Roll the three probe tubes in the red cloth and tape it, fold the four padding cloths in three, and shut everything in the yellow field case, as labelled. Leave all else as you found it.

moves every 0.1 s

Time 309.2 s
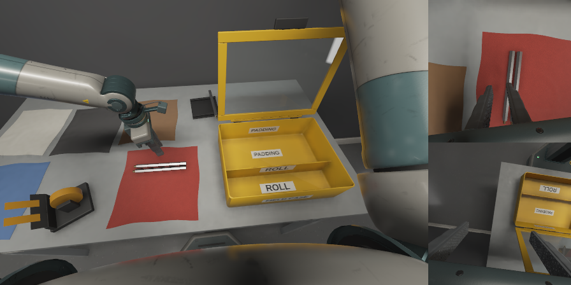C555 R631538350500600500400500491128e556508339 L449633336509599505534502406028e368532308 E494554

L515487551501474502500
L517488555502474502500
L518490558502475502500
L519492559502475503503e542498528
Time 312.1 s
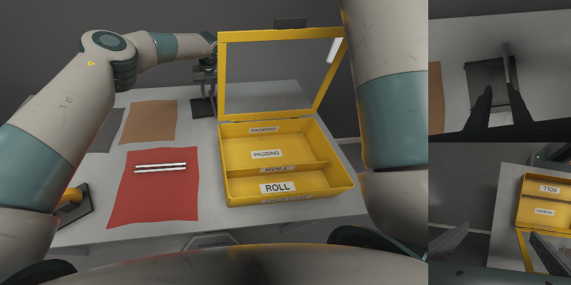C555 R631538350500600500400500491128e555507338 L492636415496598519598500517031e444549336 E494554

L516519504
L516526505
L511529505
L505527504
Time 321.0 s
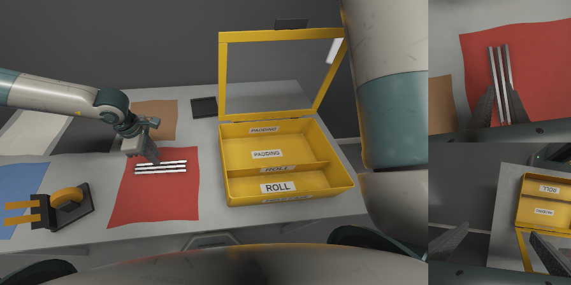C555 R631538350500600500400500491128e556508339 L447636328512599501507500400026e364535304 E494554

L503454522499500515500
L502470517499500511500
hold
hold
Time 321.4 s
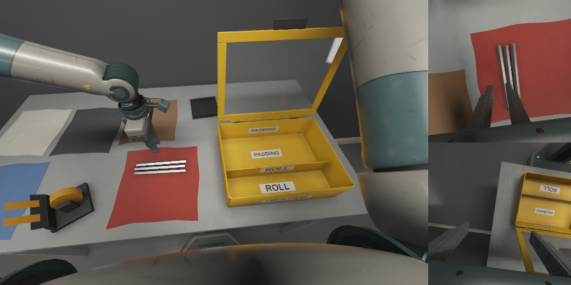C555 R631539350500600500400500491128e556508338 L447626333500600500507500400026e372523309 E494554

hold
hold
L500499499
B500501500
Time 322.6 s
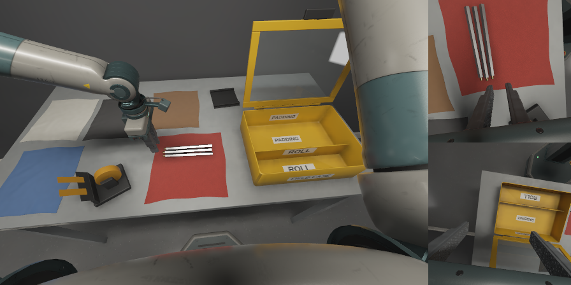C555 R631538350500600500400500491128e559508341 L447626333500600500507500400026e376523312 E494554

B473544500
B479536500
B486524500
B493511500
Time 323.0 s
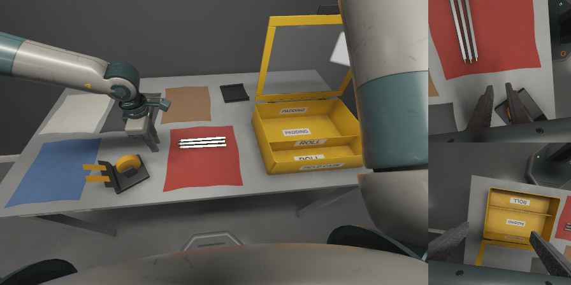C555 R631538351500600500400500491128e557508340 L447626334501600500507500400026e375523311 E494554

hold
hold
hold
hold
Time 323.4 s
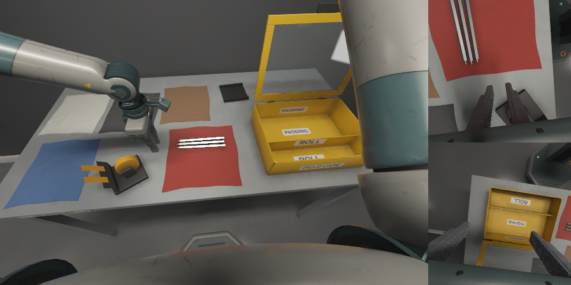C555 R631539350500600500400500491128e555508338 L446626333500600500507500400026e372523309 E494554

hold
hold
hold
hold
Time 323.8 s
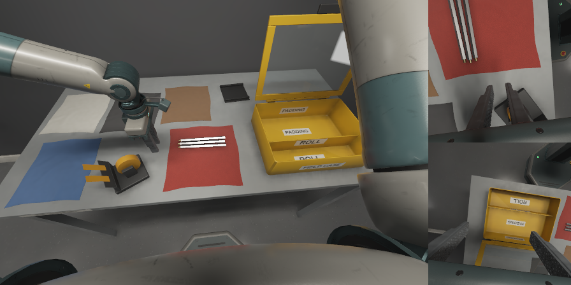C555 R631538350500600500400500491128e556508339 L447626333500600500507500400026e373523310 E494554

R504500494499501499500e499499500
R506498487497501498497e498496498
R512496474493503495500e496490495
R517494462489504493497e495486493
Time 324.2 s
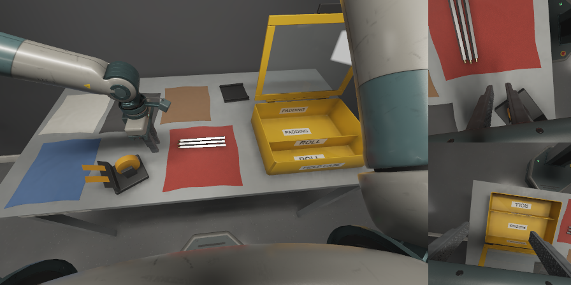C555 R632538347502600497400501492125e555506338 L447626333500600500507500400026e373523309 E494554

R521492452485506490500e491483491
R521490445482507488497e491490495
R517487443480507487500e490501500
R512484444478507488497e492513506
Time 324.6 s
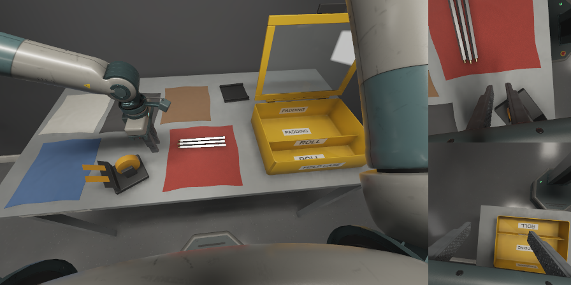C555 R639535330513597477401513498116e553502336 L447626333500600500507500400026e373523310 E494554

R509481446477508488500e494520509
R506478449477508488497
R502475452477509489500
R497473454478509489497
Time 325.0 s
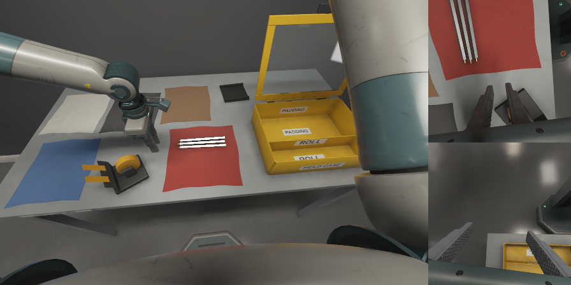C555 R641529315521586454403525502110e551507338 L447626333500600500507500400026e373523309 E494554

R490471458478509490500
R484470461478510490496
R477469466477510490500
R472469469477511490497e485531509
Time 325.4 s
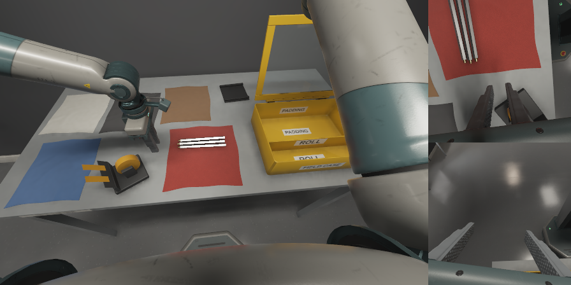C555 R636520303524571433407536505103e549515341 L447626333500600500507500400026e373523310 E494554

R467470475478511490500
R462471479478512491496
R457472484479512491500
R452474488479513491497
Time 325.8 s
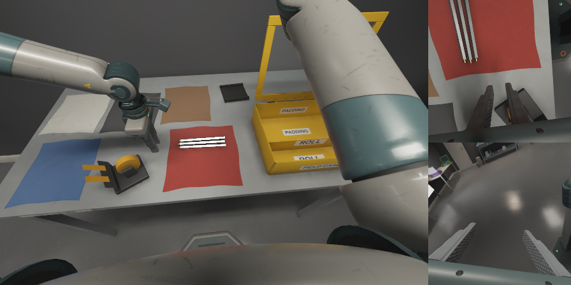C555 R624511297521551417412547506096e543525343 L447626333500600500507500400026e373523310 E494554

R448478493480513490500e480543505
R444484496480513490496e476546503
R439489501480514490500e475547501
R434494505481514489496e474551499
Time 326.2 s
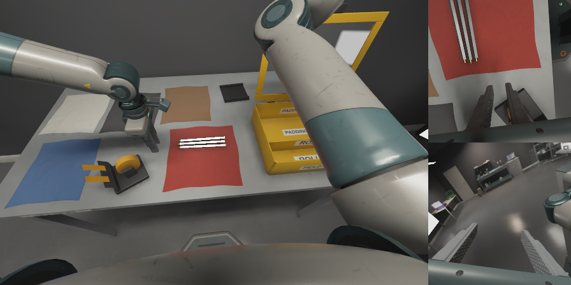C555 R609506296515533407417556507092e536538345 L447626333500600500507500400026e373523309 E494554

R432500510482515489500e480560498 Le500502501
R431505513483514489497e492573498
R431514515484514489500e503585496
R432523516485514488496e510591492
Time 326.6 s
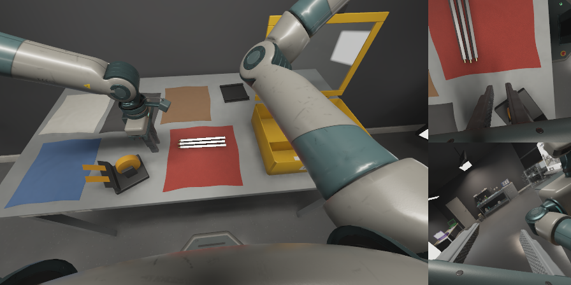C555 R585508301502511401427568506081e532558344 L447626333500600500507500400026e373523309 E494554

R435534516487513488500e516592487
R438541516488512488497e517586483
R440542514491512489500e519579480
R439538511493511489496e518566480
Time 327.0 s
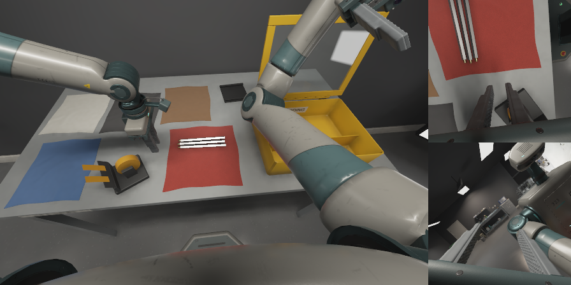C555 R566519306491499400437577505074e535585339 L447626333500600500507500400026e373523309 E494554

R435529506498512490500e521547485
R430521503503512491497e526530492
R426516501509513492500e538517499
R425517500512513492496e547508503
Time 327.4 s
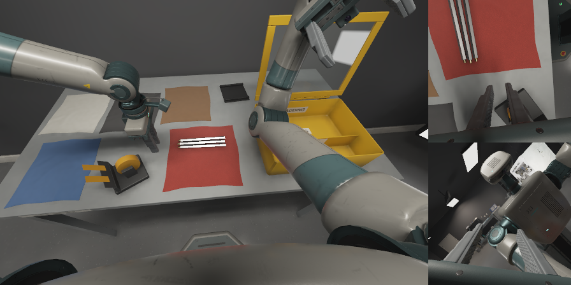C555 R544525308480503402446583514067e542597336 L447626333500600500507500400026e373523309 E494554

R427524502514514493500e553502505
R429532504515514493496e551498505
R433541507518513493500e549494505
R437547509520512493495e544489505
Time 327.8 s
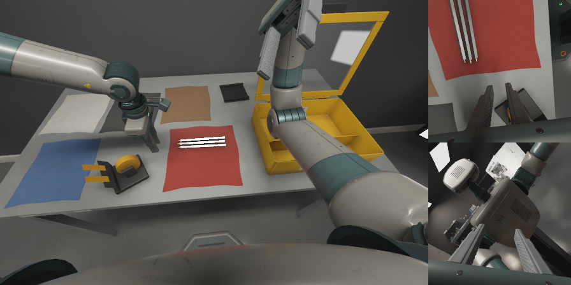C555 R524533309469518406454584531063e556597337 L447626333500600500507500400026e373523309 E494554

R443552512522511493500e540484506
R450556516523510494497e535485505
R458559519524509494500e532484505
R465560523525508494496e534480505
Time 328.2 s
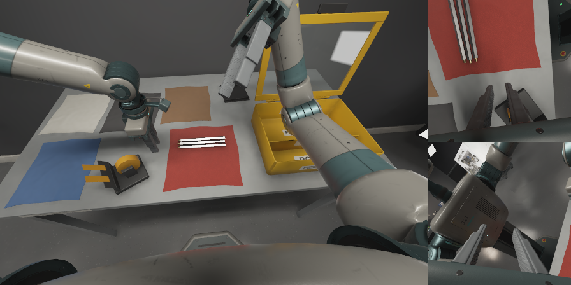C555 R506552314462543418466576556051e567593339 L447626333500600500507500400026e373523309 E494554

R475560526526506494500e539475505
R483560529526504494496e541469505
R490559531526502494500e541467504
R495558534526501494497e537467503
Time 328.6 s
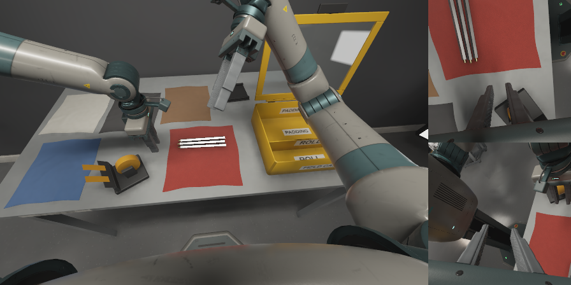C555 R499571323464565434473560575044e578585340 L447626333500600500507500400026e373523309 E494554

R501555536526499494500e533467502
R506553538526498493497e531467501
R512550540526497492500e528465501
R517547541525496492496e528463500
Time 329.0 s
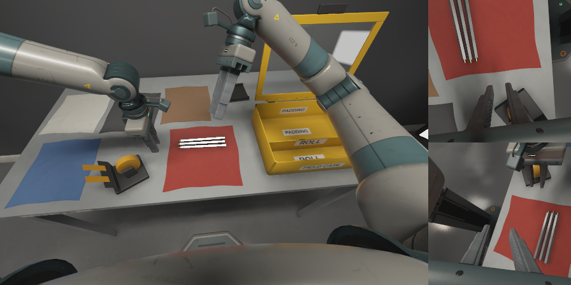C555 R501588335471583453474541588037e588575340 L447626333500600500507500400026e373523309 E494554

R523543542524494492500e527462499
R528539543524493491500e528461497 L501499500
R529538544523493491500e523461497 L501499506
R529539545521495490495e517472497 L503499514
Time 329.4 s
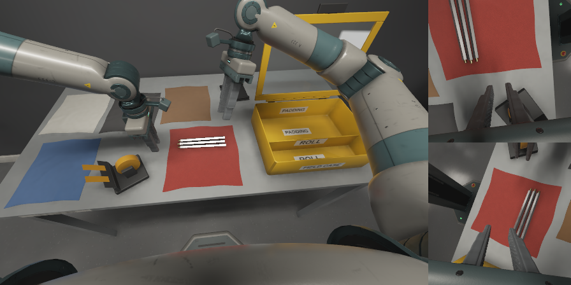C555 R509601348482595473471521593032e596564340 L447626334500600500507500400026e373523310 E494554

R526543547519499490500e511488497 L506501530
R523548550516503490497 L509504545
R519553551515506490500 L511508558
R515557550514508490500 L513512563
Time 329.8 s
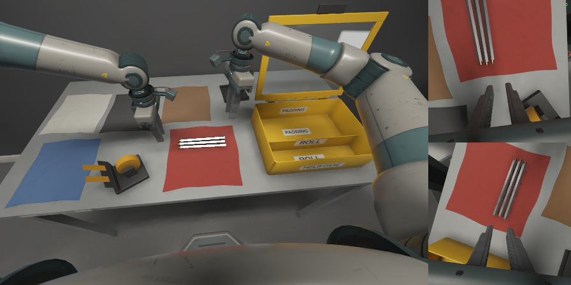C555 R516616364492599490474508596029e599562339 L449628348500600500507500400026e378525314 E494554

R508560545512510491500 L515518564e535520528
R502560539509511493496 L516524561
R494558531506511495500 L516532554
R489552524503511498500 L515537547
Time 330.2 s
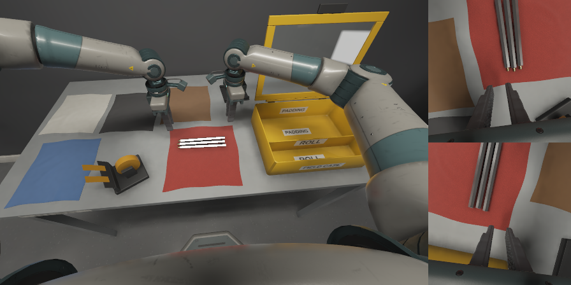C555 R516635376500600499485501599025e594568340 L454636366500600499507499400026e389532322 E494554

R487542516502509499500 L512535535
R489530510501507500500 L508528524
R493517504 L504517513
hold
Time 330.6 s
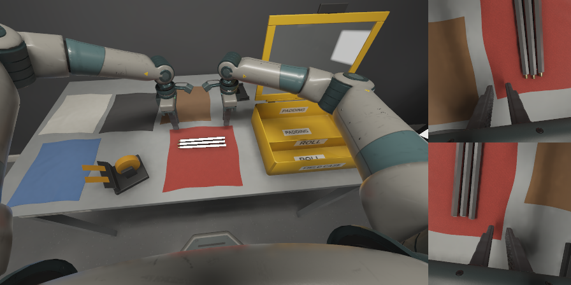C555 R513644379500600499492501600025e589574340 L457644374500600499507499400026e396540326 E494554

R498502499
hold
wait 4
R500498498
hold
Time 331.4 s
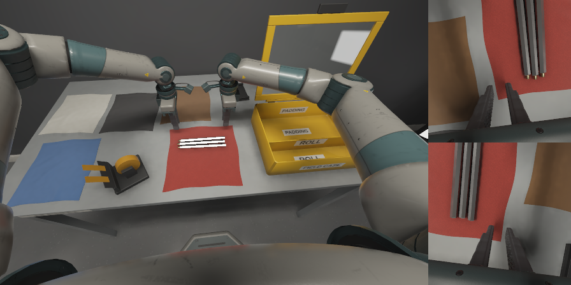C555 R513645379500600500493500600025e588575340 L457645375500600500507500400026e396541327 E494554

R500498498
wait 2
R500501497 L500501498
R500504496 L501504497
R500509494 L501510495
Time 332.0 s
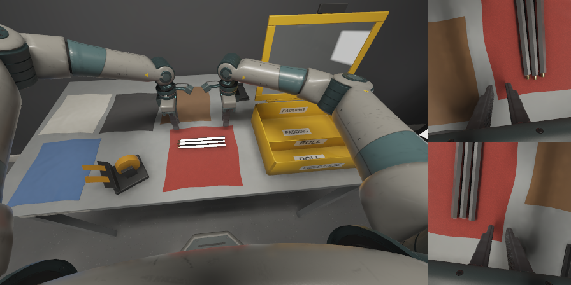C555 R513645379500600500493500600025e589575340 L457645375500600500507500400026e396541327 E494554

R500514493 L501514494
R501517494 L500517495
R501518495 L500518496
R500516497 L500515498
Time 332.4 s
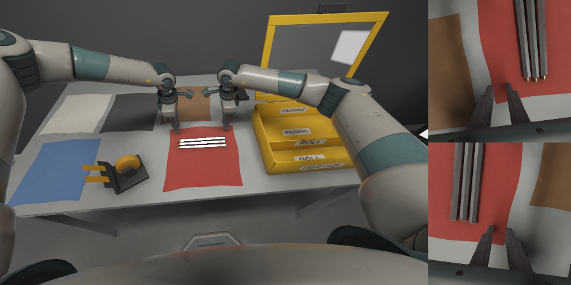C555 R513650377500600500493500600025e589578339 L457650373500600500507500400026e396544327 E494554

R500512498 L501512498
R500507499
L500503499
hold
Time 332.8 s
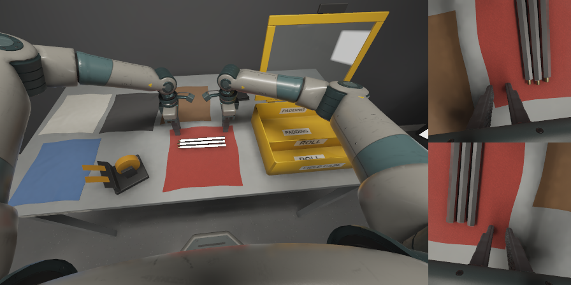C555 R513653377500600500493500600025e589580339 L457653373500600500507500400026e397546328 E494554

L500501499500500500497
L500501499500500500508
hold
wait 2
R500500499
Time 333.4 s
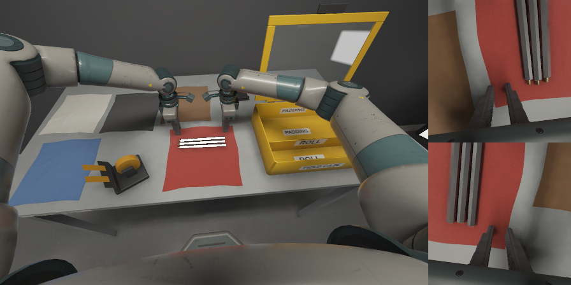C555 R513653377500600500493500600025e589580339 L457653373500600500507500400023e397546328 E494554

R500501499500500500494 L500502499500500500496
R500501498 L500502498
R500501497500500500497 L500502497500500500496
R500501496 L500502496
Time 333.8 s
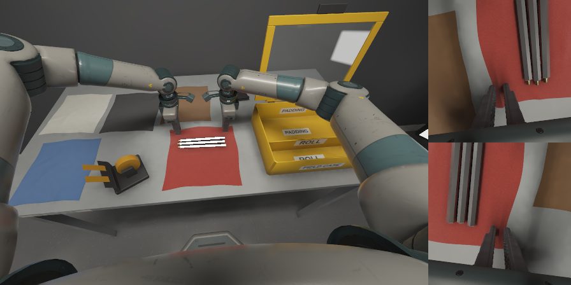C555 R513653377500600500493500600016e589580339 L457653373500600500507500400016e397546328 E494554

R500501496500500500495 L500502496500500500496
R501501495 L500502495
R501501495500500500497 L500502495500500500497
R501501495 L500502494
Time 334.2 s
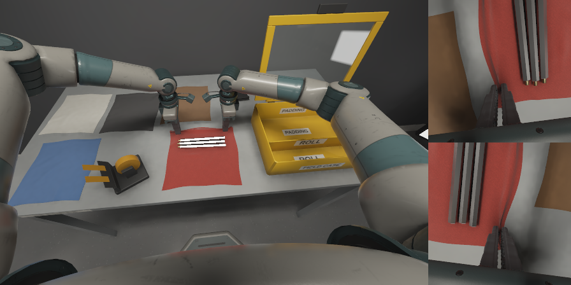C555 R513653377500600500493500600006e589580339 L458653373500600500507500400008e396546328 E494554

R500501495500500500497 L499502495499500500497
R500501495 L499502495
R500501495500500500505 L499502495499500500505e504500502
Le502501501
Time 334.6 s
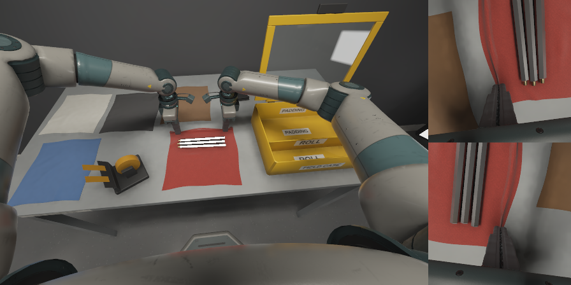C555 R513653375500600501493499600002e590580339 L458653371500600500507500400004e396546328 E494554

hold
hold
R500501498499500500495 L500502497500500501495
hold
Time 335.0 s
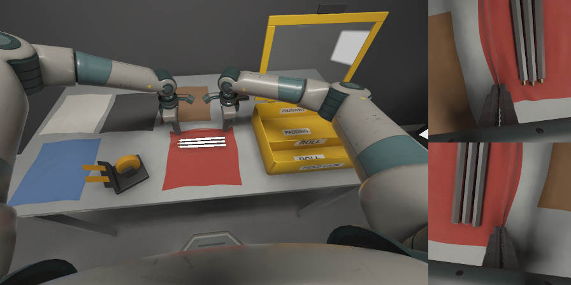C555 R513653375500600501493499600002e590580339 L458653371500600500507500400004e396545328 E494554

hold
hold
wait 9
R500499498501500500500 L499500498500500500500
R500497498502500500500 L499498498501500500500
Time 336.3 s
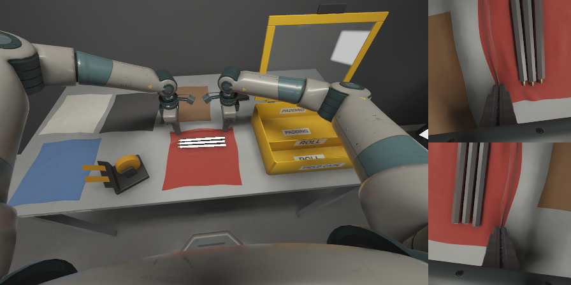C555 R513653375500600500493500600002e590580338 L458653371500600500507500400002e397545328 E494554

R500492497504500500500 L499493497504500500500
R500487496506500501500 L500488495506500501500
R501482493509500501500 L501482492510500501500
R501480490512500501500 L501479490512500501500
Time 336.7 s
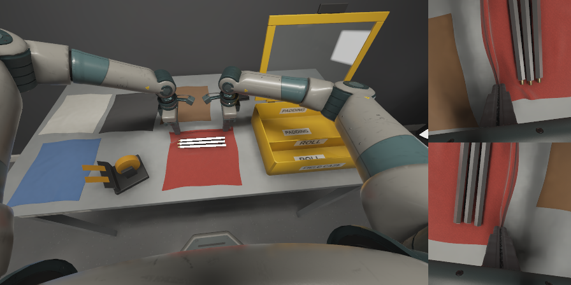C555 R513650374499600506493494600002e593579338 L458651370499600506507506400002e395542326 E494554

R502481487514500501500 L501481487514500501500
R501483485514500501500 L501484485514500501500
R502486483515500501500 L501487483514500501500
R502489482515500502500 L502489482515500501500e496489496
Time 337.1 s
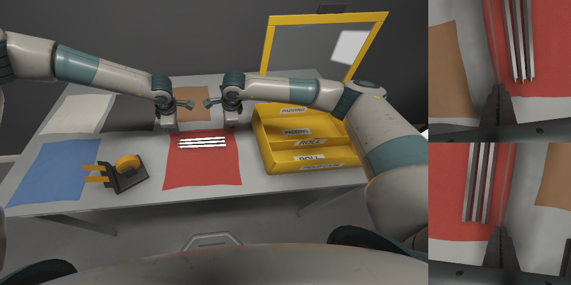C555 R514645370498598521493479598002e597577336 L458646366498598521507521402002e391536324 E494554

R502492480516500502500 L502492480516500502500
R502495480516501502500 L502495479516500502500
R502499480516500501500 L502498480516500502500
R502502481516500501500 L502502481516500501500
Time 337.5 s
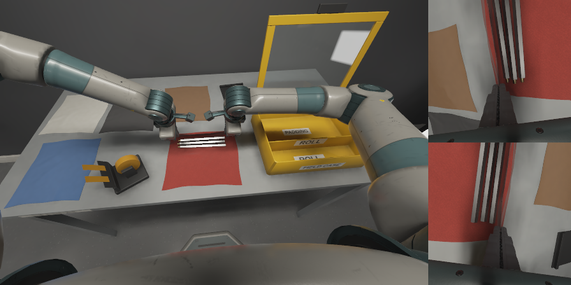C555 R514643365496594535494465593001e601579334 L458644361497594535506535407002e390535324 E494554

R502504481515500501500 L502504481516500501500
R502505481515500501500 L502505481515500501500
R502505482513500501500 L502505482514500501500
R501505483512500501500 L502504483512500501500
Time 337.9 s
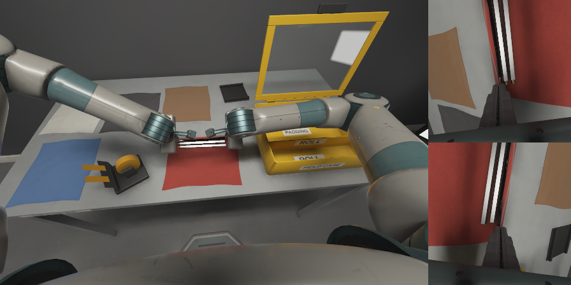C555 R515645359495586551494448585002e602585332 L459645355496586551506551414002e390542325 E494554

R501503487509500501500 L502503487509500501500
R500502490506501501500 L501502490506500501500e503518502
R500500494e499502500 Le500513501
L500500496502500500500
